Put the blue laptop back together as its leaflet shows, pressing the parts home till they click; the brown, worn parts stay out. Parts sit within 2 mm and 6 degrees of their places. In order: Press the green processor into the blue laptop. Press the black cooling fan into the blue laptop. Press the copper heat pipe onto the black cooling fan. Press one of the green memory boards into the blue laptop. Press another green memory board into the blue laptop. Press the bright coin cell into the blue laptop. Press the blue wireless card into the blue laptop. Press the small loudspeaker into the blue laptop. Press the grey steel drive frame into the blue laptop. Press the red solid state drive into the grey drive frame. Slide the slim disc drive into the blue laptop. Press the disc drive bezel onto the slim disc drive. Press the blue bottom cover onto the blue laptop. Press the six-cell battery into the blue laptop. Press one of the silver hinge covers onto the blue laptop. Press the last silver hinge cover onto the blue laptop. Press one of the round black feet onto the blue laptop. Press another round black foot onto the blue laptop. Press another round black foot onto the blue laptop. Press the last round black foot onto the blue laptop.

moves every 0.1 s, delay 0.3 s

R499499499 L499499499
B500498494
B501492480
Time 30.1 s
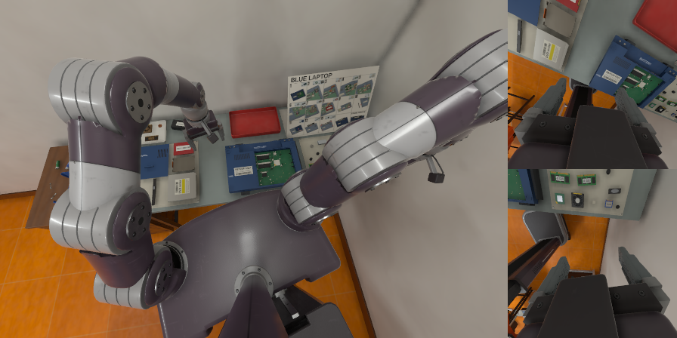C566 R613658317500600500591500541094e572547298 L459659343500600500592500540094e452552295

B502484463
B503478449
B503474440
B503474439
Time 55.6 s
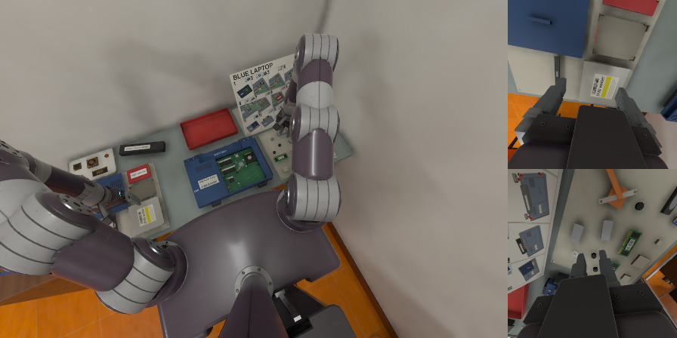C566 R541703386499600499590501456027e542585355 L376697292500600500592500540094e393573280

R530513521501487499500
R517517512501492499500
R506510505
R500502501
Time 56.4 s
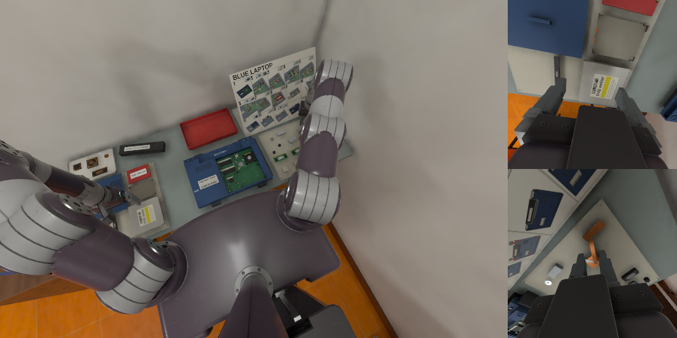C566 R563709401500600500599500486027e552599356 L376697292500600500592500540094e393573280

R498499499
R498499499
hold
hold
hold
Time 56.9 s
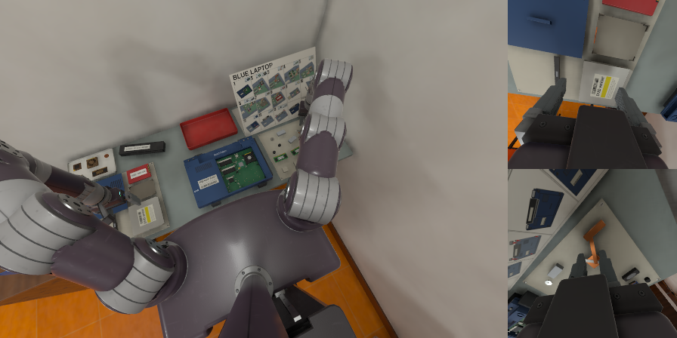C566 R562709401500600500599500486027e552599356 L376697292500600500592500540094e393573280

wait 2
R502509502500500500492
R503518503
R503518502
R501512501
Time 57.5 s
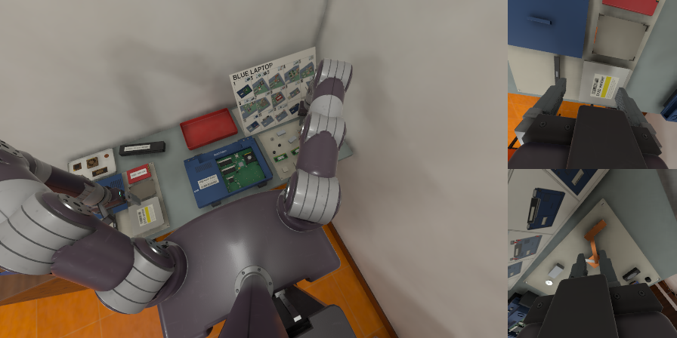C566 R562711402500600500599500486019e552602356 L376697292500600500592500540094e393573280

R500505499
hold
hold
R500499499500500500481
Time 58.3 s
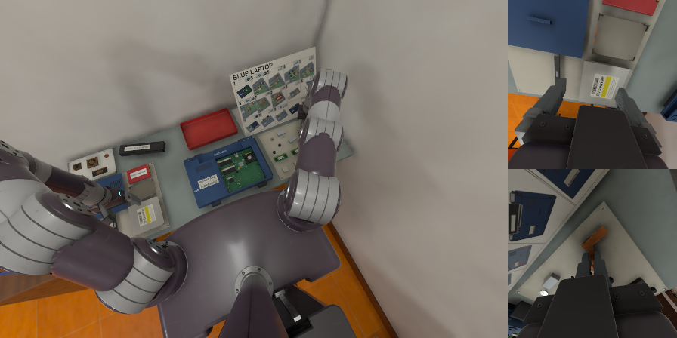C566 R563717403500600500599500486007e552608356 L376697292500600500592500540094e393573280

hold
R500484499
R498469498
R490463493
R479465486
R467477479
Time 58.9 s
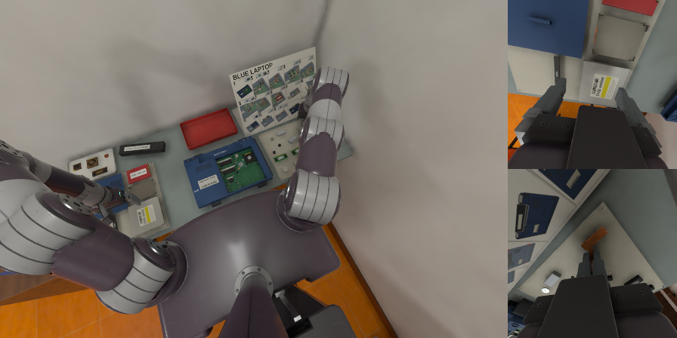C566 R563710402500600500599500486007e552601356 L376697292500600500592500540094e392573279

R459490473
R457497471
R456498472
R456498472
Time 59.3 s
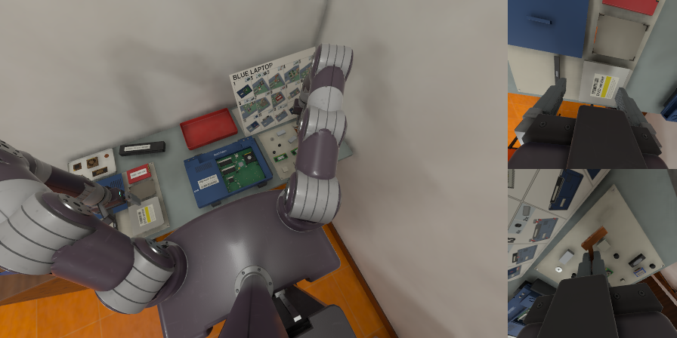C566 R550701395500600500599500486007e545586355 L376697292500600500592500540094e393573280

R456498471
R456499471
R456499472
R456499472
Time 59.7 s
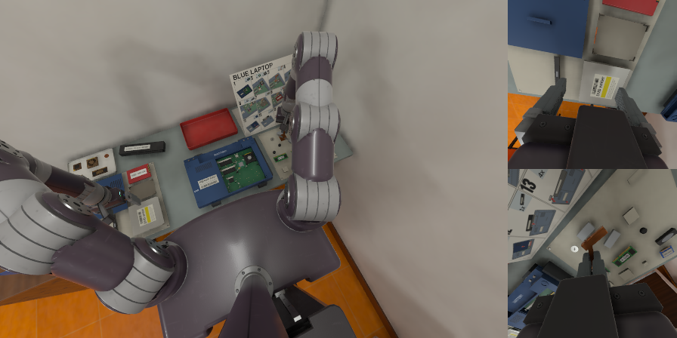C566 R531701382500600500599500486007e532579353 L376697292500600500592500540094e393573280

R457498472
R457498472
R456499471
R456499472
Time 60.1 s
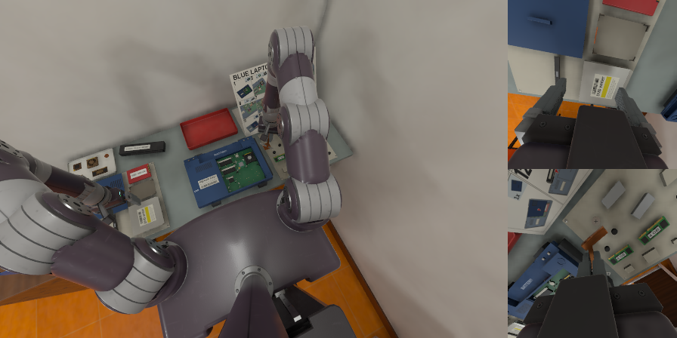C566 R512701371500600500599500486007e517576350 L376697292500600500592500540094e393573280

R458500473
R466504478
R477509485
R489507492
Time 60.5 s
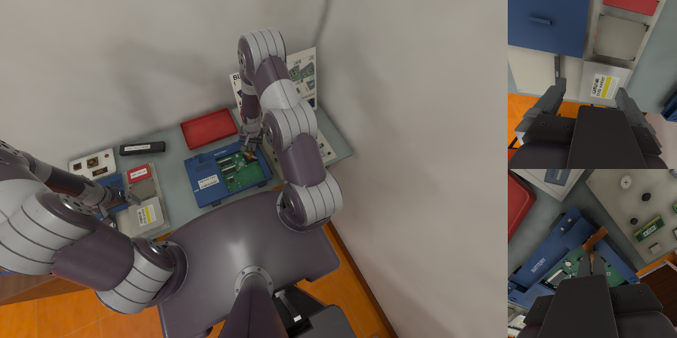C566 R494701359500600500599500486007e501575344 L376697292500600500592500540094e393573280

R497502497
R500499500
hold
hold
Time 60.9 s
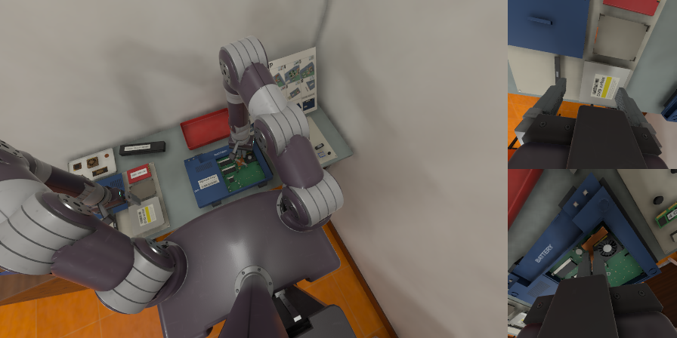C566 R487703355500600500599500486007e496577342 L376697292500600500592500540094e393573280

hold
hold
R502499499
hold
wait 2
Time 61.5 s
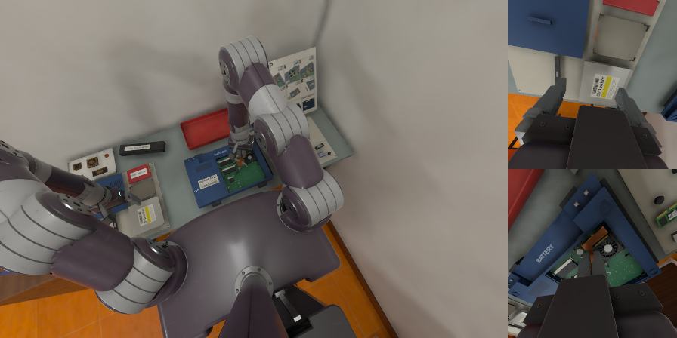C566 R487703355500600500599500486007e496577342 L376697292500600500592500540094e393573280

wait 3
R502506500
R503513500500499501500
R502512500
R501507499
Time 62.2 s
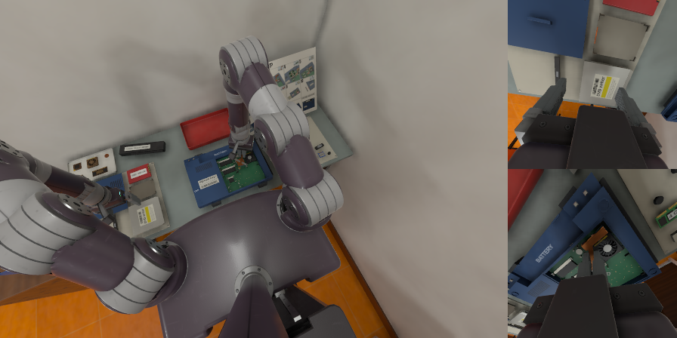C566 R487705355500600500599500486007e496578343 L376697292500600500592500540094e393573280

R501503499
hold
hold
hold
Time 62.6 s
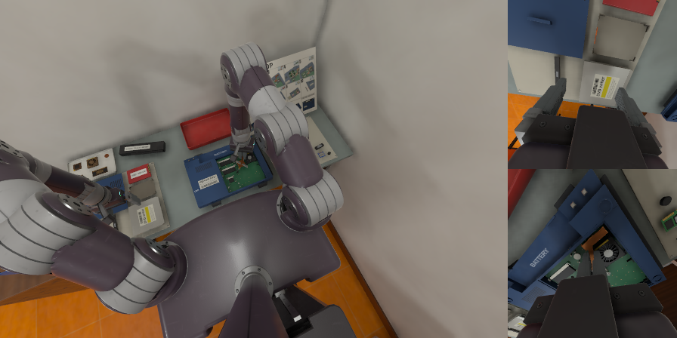C566 R487708355499600499599501487007e496582344 L376697292500600500592500540094e393573280

R501500500501500500510
R501500500501500500508
R501499499
hold
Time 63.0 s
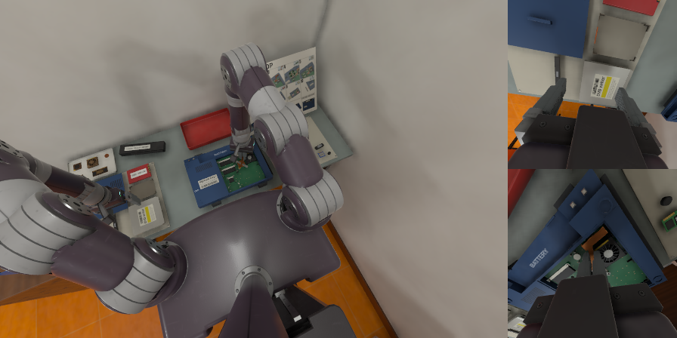C566 R488709355499600500599501487017e496582344 L376697292500600500592500540094e393573280

R501498499
R501495499
R501494500
R501496500
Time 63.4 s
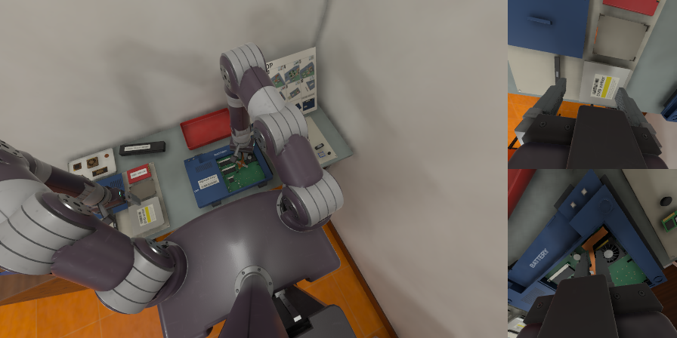C566 R488708355499600500599501487015e495582344 L376697292500600500592500540094e393573280

hold
hold
R501499499500500501485
hold
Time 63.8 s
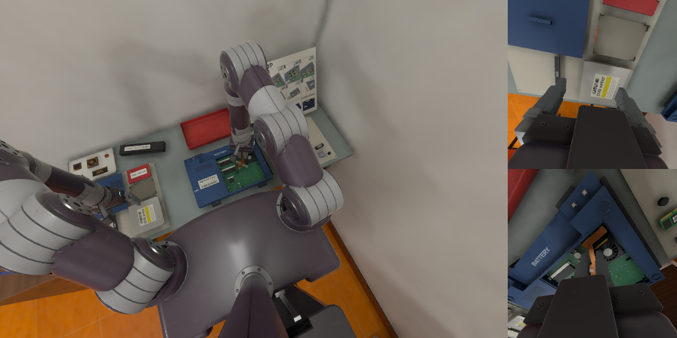C566 R488707355499600500599501487015e496580343 L376697292500600500592500540094e393573280

hold
hold
R501501500
R501505500500500500500
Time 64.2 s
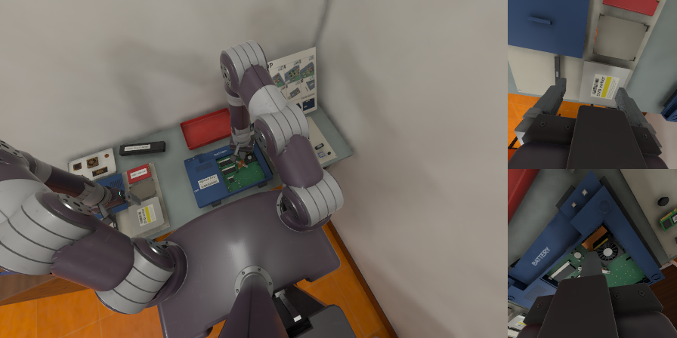C566 R488707355499600500599501487000e496580343 L376697292500600500592500540094e393573280

R501509499500500499500
R500511499
R501514499
R501515499
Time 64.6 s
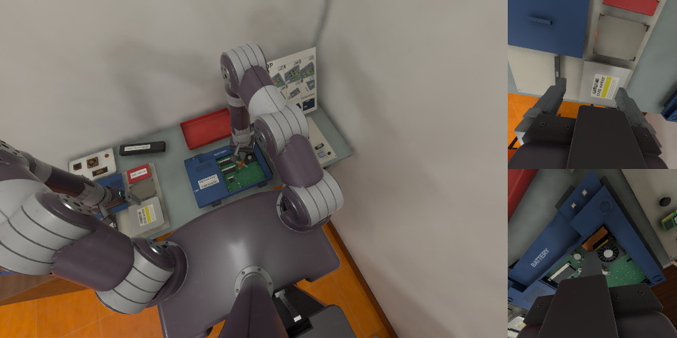C566 R487708355499600500599501487000e496582344 L376697292500600500592500540094e393573280

R501515499499500499500
hold
hold
R501505499
